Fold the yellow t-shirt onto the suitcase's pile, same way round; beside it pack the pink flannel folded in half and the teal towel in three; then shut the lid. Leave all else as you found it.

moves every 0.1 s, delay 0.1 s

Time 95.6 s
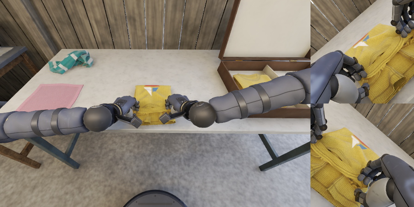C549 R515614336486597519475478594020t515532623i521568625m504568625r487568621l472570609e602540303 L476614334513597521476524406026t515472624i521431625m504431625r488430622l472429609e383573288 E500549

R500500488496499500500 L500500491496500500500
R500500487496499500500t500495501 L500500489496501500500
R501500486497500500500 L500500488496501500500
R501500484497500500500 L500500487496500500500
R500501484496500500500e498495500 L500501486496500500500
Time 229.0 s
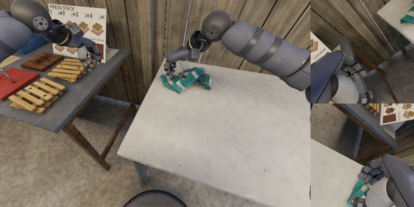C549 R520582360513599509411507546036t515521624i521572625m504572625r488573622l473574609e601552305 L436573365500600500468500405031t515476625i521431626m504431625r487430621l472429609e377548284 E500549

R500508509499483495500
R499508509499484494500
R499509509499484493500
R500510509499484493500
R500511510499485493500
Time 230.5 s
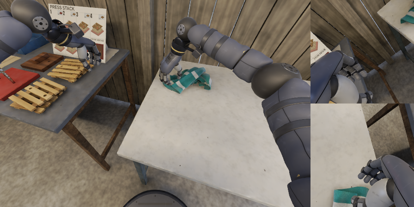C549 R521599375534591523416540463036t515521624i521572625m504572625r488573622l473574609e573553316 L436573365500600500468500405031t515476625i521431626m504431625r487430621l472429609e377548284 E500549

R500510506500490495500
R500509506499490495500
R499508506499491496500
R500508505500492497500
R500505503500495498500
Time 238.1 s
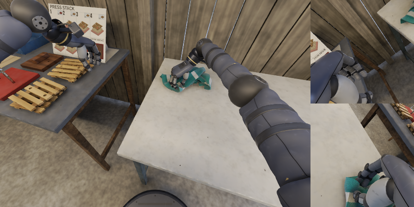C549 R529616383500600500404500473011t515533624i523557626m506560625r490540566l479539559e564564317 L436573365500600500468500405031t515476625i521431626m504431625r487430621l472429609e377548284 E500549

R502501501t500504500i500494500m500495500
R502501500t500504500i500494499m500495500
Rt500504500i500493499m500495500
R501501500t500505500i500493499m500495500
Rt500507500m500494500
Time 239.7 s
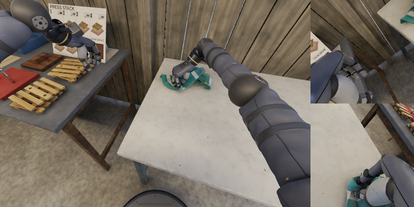C549 R530616383500600500404500473000t515536625i525549625m506552626r490540559l479540553e564563317 L436573365500600500468500405031t515476625i521431626m504431625r487430621l472429609e377548284 E500549

Rr500501498l500501498
hold
Rr500501499l500501499
Rr499501499l500501499
hold
Rr500501499l500501499
Rr500501499
hold
Rr500502499
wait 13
R500488499
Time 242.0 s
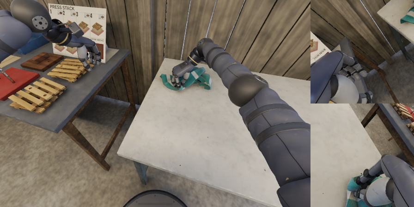C549 R530616383500600500404500473000t515536625i525549625m506552626r490543556l478542551e564563317 L436573365500600500468500405031t515476625i521431626m504431625r487430621l472429609e377548284 E500549

R501476497500501500500
R502477496500506500500e530494495
R502485495500511500500
R503489494500514500500
R504490494500516501500
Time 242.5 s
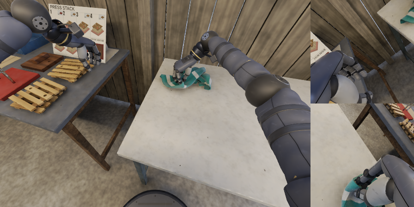C549 R531606381501600500401501490000t514536625i525549625m506552626r490543556l478542551e579562314 L436573365500600500468500405031t515476625i521431626m504431625r487430621l472429609e377548284 E500549

R504490494500518501500
R504491493500518500500
R505493492500518500500
R506494492500518501500
R507495493500517501500
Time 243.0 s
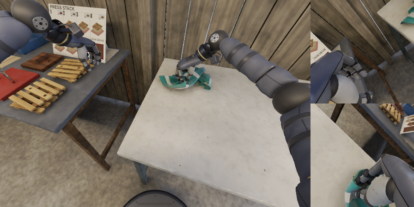C549 R534602377500600500403500524000t514536625i524549625m506552626r490543556l478542551e595564307 L436573365500600500468500405031t515476625i521431626m504431625r487430621l472429609e377548284 E500549

R507496493500517501500
R506498493500516500500e519494489
R506499494500514500500e516494490
R506499495500512500500
R506500496499511500500
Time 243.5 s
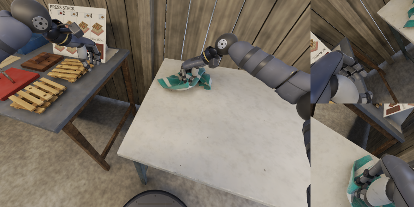C549 R537601374500600500412500547000t513536625i524548625m506552626r490543556l478542551e605562301 L436573365500600500468500405031t515476625i521431626m504431625r487430621l472429609e377548284 E500549

R504500497
R501499499500502500500
hold
Rt508546475m497477486
hold
Ri492479489 Lt500503500i500497500m500497501r500497500l500496500
R501500498500503500500 L504501501500502500500i500496500m500496501r500496500
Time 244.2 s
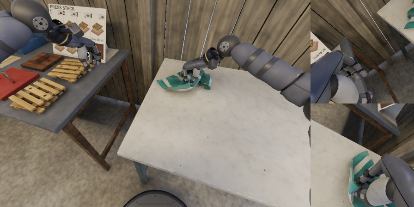C549 R538601373500600500415500552000t513536625i524549625m507552627r490543556l478542551e607562300 L436573365500600500468500405031t515476625i521431626m504430625r487430621l472429609e377548284 E500549

R503500495500507500500 L508503502500503500500t500503500m500497500l500496500
R505500492500510500500 L511505502500504500500
R505500491500511500500 L512506503500505500500
R505500490500512500500 L513506503500506500500
R505500488500513500500 L514506503500506500500
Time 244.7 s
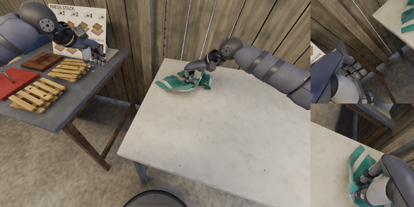C549 R540601369500600500425500566000t513536625i524548625m507553627r490543556l478542551e612561295 L441576367500600500460500408038t515479625i521427626m504427625r487426621l472424609e379549287 E500549

R505500487500514500500 L515507504500506500500
R505500487500514500500 L516507504500507500500
R505500486500515500500 L516507504500507500500
R505500484500516500500 L516507504500507500500
R506500483500516500500 L517508504500507500500
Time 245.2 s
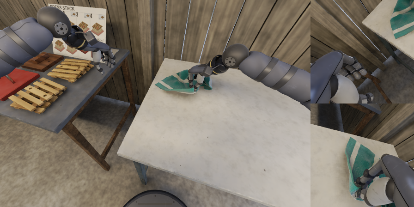C549 R543601361500600501446499584000t512536625i524548625m507553627r490543556l478542551e618560289 L450580369500600500449500414038t515479625i521427626m504427625r487426621l472424609e384551292 E500549

R505500483499516500500 L518508504501508500500
R505500482499516500500e506495493 L518508505501508500500
R505500482500516500500 L517508505500507500500
R504501481500516500500 L517508504500507500500e510501509
R504503481499516500500 L517508504500507499500
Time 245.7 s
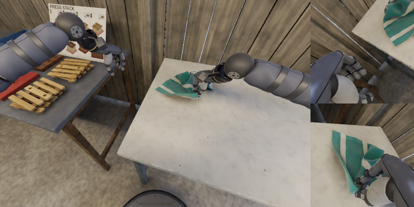C549 R546601353500600501471499596000t512536625i524548625m507553627r490543556l478542551e622558285 L459584371500600500438500422038t515479625i521427626m504427625r487426621l472424609e389553297 E500549

R504504481499516500500 L517507504500507500500
R503505481499515499500 L516508504500507500500
R502506481500514499500 L515507503500507500500
R502507481500513500500 L514506503500506500500
R502507482500513500500 L514506503500506500500
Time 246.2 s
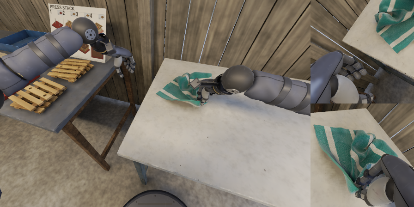C549 R548604341500600500502500600000t511536625i524547625m507553627r490543556l478542551e622560284 L468588373500600500427500431038t515479625i521427626m504427625r487426621l472424609e395555302 E500549

R502507483499512500500 L513506503500505500500
R501507484499510500500 L511505503500505500500
R501505486500509500500 L509504503500504500500
R500503491500506500500 L506503501
L502501500501501499500
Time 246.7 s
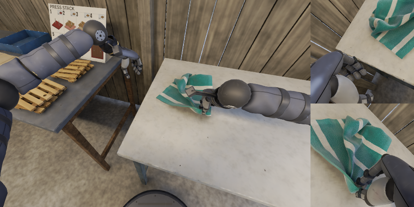C549 R549607334500600500520500598000t511536625i524547625m507553627r490543556l478542551e621562284 L473591375500600500422499437038t515479625i521427626m504427625r487426621l472424609e400556305 E500549

hold
L499500500500500500500
L500500500
hold
hold
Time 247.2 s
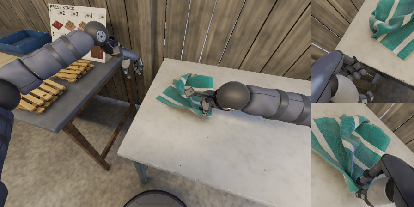C549 R549607334500600500520500598000t511536625i524547625m507553627r490543556l478542551e621562285 L474591375500600500422500438038t515479625i521427626m504427625r487426621l472424609e400557305 E500549

hold
L508500497500498500500
L517501494500496500500
L522503493500495500500
L524505492501495499500e508496505
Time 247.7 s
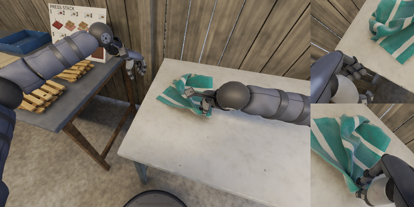C549 R549607334500600500520500598000t511536625i524547625m507553627r490543556l478542551e621562285 L481592373500600500426500433038t515479625i521427626m504427625r487426621l472424609e402557306 E500549

L525507492501494499500e509498505
L525508492501494499500e511500506
L524511492500493500500
L524512492500493500500
L523514492501493499500
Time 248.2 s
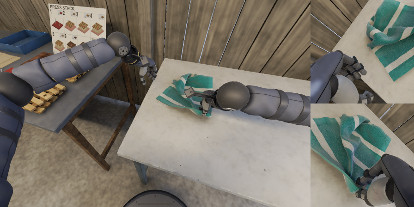C549 R549607334500600500520500598000t511536625i524547625m507553627r490543556l478542551e621562285 L493597369501600501434501425038t515479625i521427626m504427625r487426621l472424609e408557309 E500549

L521516493501494499500
L518517494501496500500
L516518495500498500500
L513519496
L511520497
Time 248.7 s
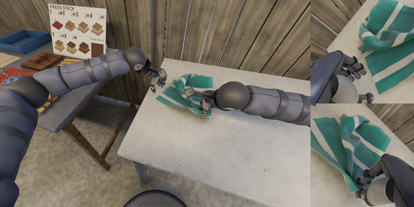C549 R549607334500600500520500598000t511536625i524547625m507553627r490543556l478542551e621562285 L503606366502600502439502421038t515479625i521427626m504427625r487426621l472424609e414561311 E500549

L509520497
L507517498
L504511499
hold
hold
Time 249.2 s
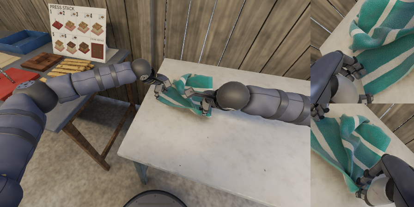C549 R549607334500600500520500598000t511536625i524547625m507553627r490543556l478542551e621562285 L506613365502600502439503421038t515479625i521427626m504427625r487426621l472424609e416566312 E500549

hold
L500502499
L501506499
L502508499
L503508500
L502508500
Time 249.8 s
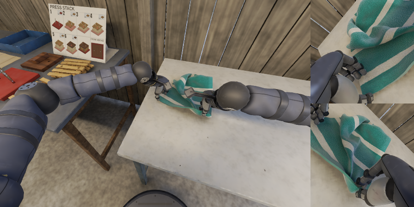C549 R549607334500600500520500598000t511536625i524547625m507553627r490543556l478542551e621562285 L507617365502600502439503421038t515479625i521427626m504427625r487426621l472424609e417567312 E500549

L501507499
hold
hold
hold
L501503500t500494500i500505500m500504501r500504500l500504500
L501503501i500506500l500505500
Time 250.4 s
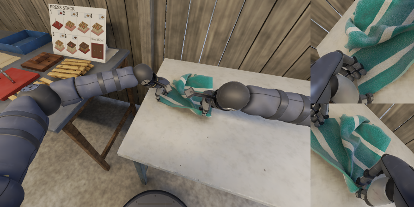C549 R549607334500600500520500598000t511536625i524547625m507553627r490543556l478542551e621562285 L507617365502600502439503421033t515477625i521429626m504429625r487428621l472426609e417568312 E500549

L501502502t500494500i500506500m500505500r500504500l500505500
L501503502t500494500i500506500m500506500r500504500l500505500
L501503501t500495500i500506500m500506500r500504500l500505500
L501503501t500495500i500506500m500505500r500504500l501505500e502497501
L500503501t500495500i500507500m500506500r500504500l501506500
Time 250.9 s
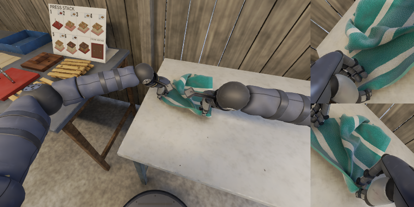C549 R549607334500600500520500598000t511536625i524547625m507553627r490543556l478542551e621562285 L508617366502600503439503421019t515470625i521436626m504436625r487434621l472433609e419568312 E500549

L500503501t500495500i500507500m500505500r500504500l500505500
L501503502t500495500i500507500m500505500r500504500l500505500
Lt500495500i500508499m500505500r500504500l500505500
L501503501t500494500i500508499m500505500r500504500l500505500
L501503501t500493499i500508499m500505500r500504500l500505500
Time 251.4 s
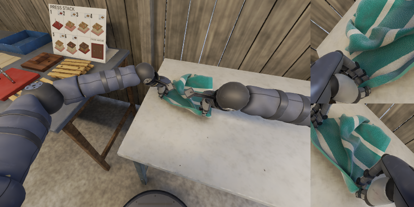C549 R549607334500600500520500598000t511536625i524547625m507553627r490543556l478542551e621562285 L509617367502600502439503421007t515465626i521444626m504443626r487440621l472441609e420567313 E500549

L501503502t500496499i500508499m500506500r500504500l500505500
Li500504499m500506500r500504500l500506500
L500504501m500507499r500504500l500506500
Lt500492498i499503499m500503499r500506500l500505500
Lt502477493i498511496m501505497r500509500
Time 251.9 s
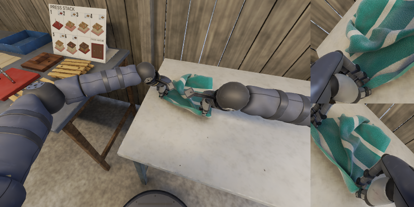C549 R549607334500600500520500598000t511536625i524547625m507553627r490543556l478542551e621562285 L509617367502600502439503421004t514467626i521448626m504449626r487446621l472450610e420567313 E500549

Lt505462483i498519491m501509494r500507500
Lt507453474i498525487m501512493
hold
R501499501 L500502501
R502492502501500500500 L499494500500498500500i498524488
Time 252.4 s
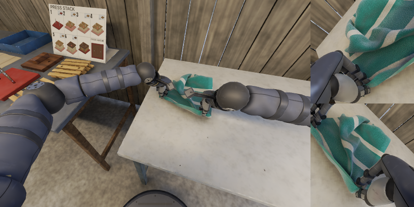C549 R549607334500600500520500598000t511536625i524547625m507553627r490543556l478542551e621562285 L509618367502600502439503421000t514464625i521449626m503448626r487453621l472451609e421567313 E500549

R504485503502500499500 L499485499501496500500t507455475i498525488m502513493
R505481503502500499500 L499479499502495500500
R505478504503500499500 L498476499501495500500t507454475i497525487
R505478504503500499500 L498474499501495499500
R504476505503500499500e502487499 L498473499502495499500m502514493
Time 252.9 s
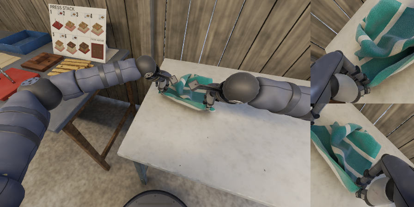C549 R551597336501600505520495598000t511536625i524547625m507553627r490543556l478542551e622558284 L509607367502600504446505416000t514464625i521450626m503448626r487453621l472451609e419563313 E500549

R504475505503500499500 L498473499502494500500
R503474506504500499500 L498471498502494500500
R502473506505499499500 L498470498502494500500
R501472507505498499500 L497468498503494499500e499481501
R501471508506498498500 L497467498504495498500
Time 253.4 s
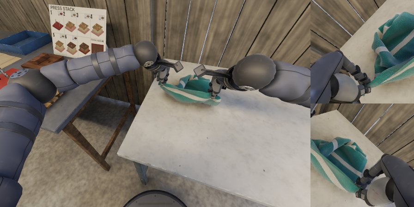C549 R553583339503599512518487598000t511536625i524547625m507553627r490543556l478542551e623553284 L507591366503600509456510411000t515463625i522449626m509448626r487453621l472451609e419554314 E500549

R501469508507498498500e499489501 L495466498505496498500t506454474
R500468509507498499500e498486501 L495465498506496498500
R499471509506498499500 L495468498506497499500
R499482506504499499500 L497479499504498499500
R500494502
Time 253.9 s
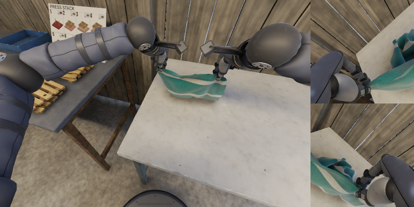C549 R553567344505597523514476596000t511537625i524547625m507553627r490543556l478542551e622547285 L505573366505598519462520410000t515463625i522449626m509448626r487453621l472451609e417547313 E500549

hold
hold
hold
hold
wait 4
R499486504503499500500 L497484499504498499500
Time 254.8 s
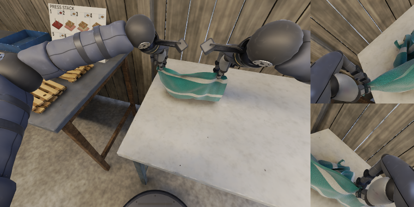C549 R553567344505597523514476596000t511537625i524547625m507553627r490543556l478542551e622547285 L505574366505598519462520410000t515463625i522449626m509448626r487453621l472451609e417547313 E500549

R498472508506498499500 L493468498507497498500
R497465509507498498500 L491462497507496498500e494482496
R497465509507498498500 L491462498507496498500e495482496
R496465508507498498500 L492462499507496498500e494481495
R496466508508498498500 L492463498507496497500
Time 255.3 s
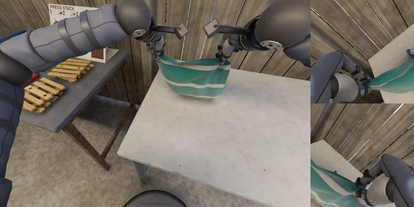C549 R552552349507594534511466593000t511537625i524547625m507553627r490543556l478542551e619541287 L502557365507595531468531411000t515463625i522449626m509447626r487453621l472451609e414538311 E500549

R496466506508497499500 L491462498507496498500
R495466505507497499500 L490463498508496498500
R494466504507497499500 L491463497508496498500
R494467504507497499500m496476484e494486502 L491464497507496499500
R493467504507497500500e494486502 L490464497507496500500
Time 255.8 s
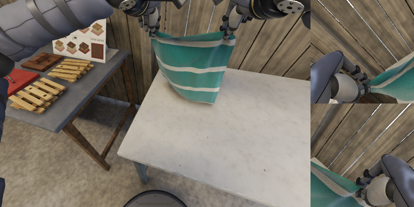C549 R549531353507588548504452588000t511537625i524547625m507553627r490543556l478542551e616535289 L496534364507589546477546414000t515463625i522449626m509447627r487453621l472451609e412530308 E500549

R492467504507497500500e493487503 L490464496507497500500
R492468505507497499500 L490465496507497499500
R491468505507497499500 L489466497507497499500
R491469504507497500500 L489467497507497499500e496484492
R491471504506497500500 L489469496507497499500
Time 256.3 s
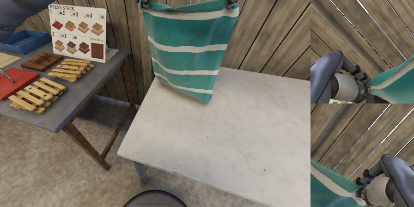C549 R544515355505582557500443582000t511537625i524547625m507553627r490543556l478542551e611528292 L491517363505583556482556419000t515463625i522449626m509447627r487453621l472451609e410522304 E500549

R491471504506497499500 L489469495507497500500
R490472504506497499500 L489470496506497500500
R490473504506498500500 L489472497505497499500
R491475503506498500500m496475484 L490473496506497499500
R491476503506497500500 L490474496506498500500
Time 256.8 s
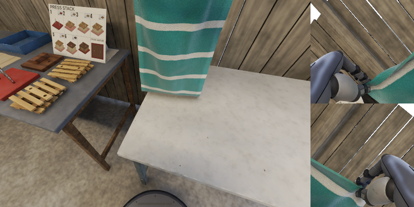C549 R539498358502574567495433574000t511537625i524547625m507554628r490543556l478542551e606523294 L485499361502575566488566426000t515463625i522449626m509447627r487453621l472451609e409517301 E500549

R491477503505497499500t510545475 L490475496505498500500e497489492
R491478503505498499500e492489500 L491477497505498499500
R491479502505498500500 L491478497505498499500
R492480502504498500500 L491480496504498500500
R493483502504499500500 L492482497504498500500
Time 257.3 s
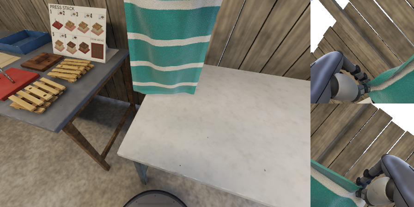C549 R534486360500569573491427568000t511537625i524547625m507554628r490543556l478542551e601518295 L479486360500569573491572432000t515463625i522449626m509447627r487453621l472451609e408512297 E500549

R496490501503499500500 L495489499
hold
hold
hold
B499500499
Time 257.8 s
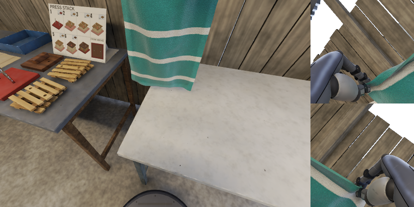C549 R533483360499567575491426566000t511537625i524547625m507554628r490543556l478542551e600517295 L478483359500567574491574433000t515463625i522449626m509447627r487453621l472451609e407511297 E500549

L500500499 B494500491
B482500476
L502499497 B469501457
R503497493 L504497494 B459502442
B454503435
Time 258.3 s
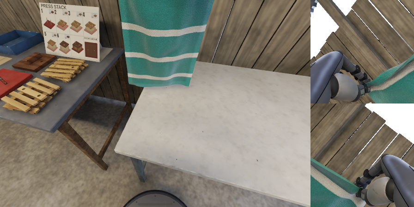C549 R533484360499567574491426567000t511537625i524547625m507554628r490543556l478542551e600517295 L478484359500567574491574433000t515463625i522449626m509447627r487453621l472451609e408511296 E500549

R502499497500500500500 L502498497 B454503437
B459502445
L496501502 B469502458
R497501503 B481501474
R498501504 L498502504
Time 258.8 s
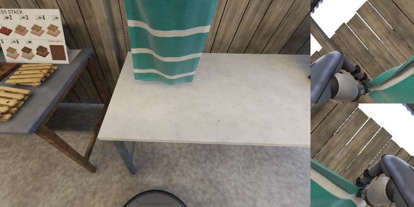C549 R533483360499566575491426566000t511537625i524547625m507554628r490543556l478542551e600517296 L479483359499567574491574433000t515463625i522448626m509447627r487453621l472451609e407511298 E500549

R497502505 L497502505
hold
hold
hold
hold
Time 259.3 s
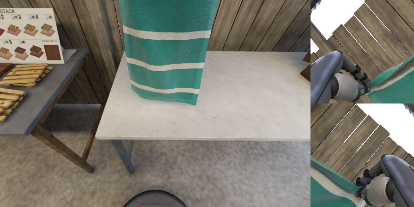C549 R533484360499567574491426567000t511537625i524547625m507554628r490543556l478542551e600517295 L478483359500567574492574433000t515463625i522449626m509447627r487453621l472451609e407511296 E500549

hold
hold
hold
hold
hold
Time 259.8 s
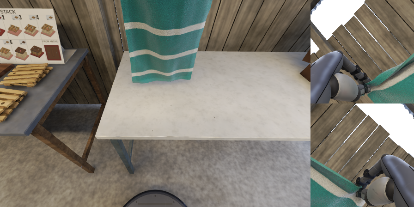C549 R533483360499567574491426567000t511537625i524547625m507554628r490543556l478542551e600517295 L478483359500567574491574433000t515463625i522449626m509447627r487453621l472451609e407511297 E500549

hold
hold
hold
hold
hold
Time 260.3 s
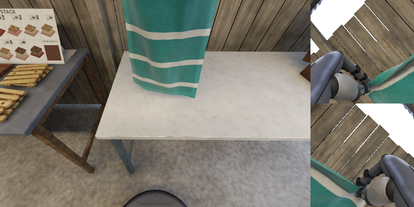C549 R533484360499567574491426567000t511537625i524547625m507554628r490543556l478542551e600517295 L478483359500567574491574433000t515463625i522448626m509447627r487453621l472451609e407511297 E500549

hold
hold
hold
hold
hold
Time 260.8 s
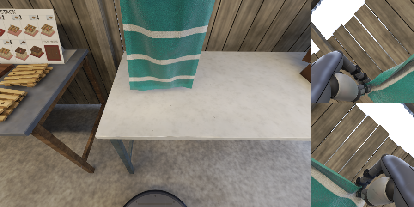C549 R533484360499567574491426567000t511537625i524547625m507554628r490543556l478542551e600517295 L478483359500567574491574433000t515463625i522448626m509447627r487453621l472451609e407511297 E500549

hold
hold
hold
hold
hold
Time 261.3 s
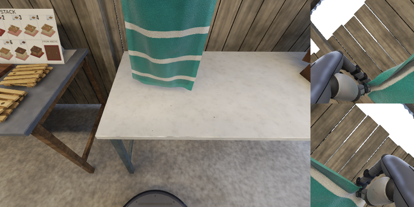C549 R533484360499567574491426567000t511537625i524547625m507554628r490543556l478542551e600517295 L478483359500567574491574433000t515463625i522448626m509447627r487453621l472451609e407511297 E500549

hold
hold
hold
hold
hold
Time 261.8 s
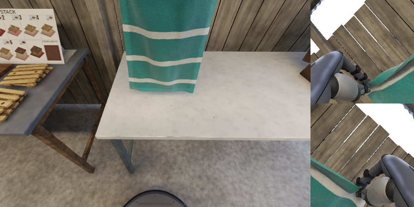C549 R533484360499567574491426567000t511537625i524547625m507554628r490543556l478542551e600517295 L478483359500567574491574433000t515463625i522448626m509447627r487453621l472451609e407511297 E500549

hold
hold
hold
hold
hold
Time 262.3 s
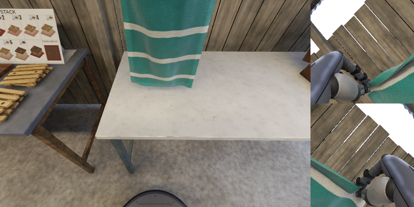C549 R533484360499567574491426567000t511537625i524547625m507554628r490543556l478542551e600517295 L478483359500567574491574433000t515463625i522448626m509447627r487453621l472451609e407511297 E500549

hold
R498500507 L498500507
R496500515 L495500515
R495501521 L494501521
R495500522 L494501523
